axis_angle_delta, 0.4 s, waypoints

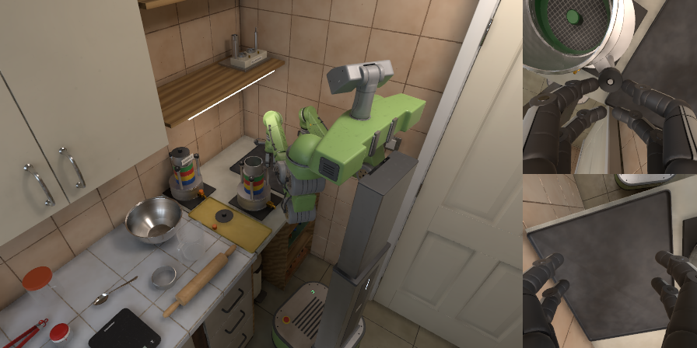R 444 -296 190, 0 0 -100, 8 100 0, 105, tips 19 -61 146, 18 61 146, -18 61 147, -18 -61 147. L 478 -76 235, 0 0 -100, 60 -80 0, 24, tips 17 20 145, 18 -20 146, -18 -11 143, -18 11 142. Base. Camera -390 875 1221, 54 -55 -63, -71 -70 0

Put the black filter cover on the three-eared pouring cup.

right position: 0.0 0.1 0.0; rotation: -0.85 0.51 -0.11 0.1; gripper: 10.6; thumb: 0.0 0.0 0.0; index: 0.0 0.0 0.1; middle: 0.0 0.0 0.0; ring: 0.0 -0.1 0.0
left position: 0.6 0.5 5.7; rotation: 0.08 -0.08 0.99 1.8; gripper: 3.5; thumb: 0.1 0.5 0.2; index: 0.0 -0.5 0.0; middle: 0.0 -1.3 0.3; ring: 0.0 1.3 0.4
base: 0.0 0.0 0.0
